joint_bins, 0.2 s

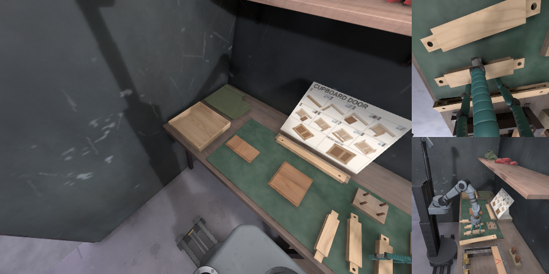R joints 57 -30 38 118 -8 27 -162, 438 -285 850, 0 -1 -100, 78 63 -1, 78. Torso joints 765. Base. Camera -8 221 1590, 43 43 -80, 71 -71 0

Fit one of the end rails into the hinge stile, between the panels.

128 128 128 128 128 128 128 98 128 128 128 128
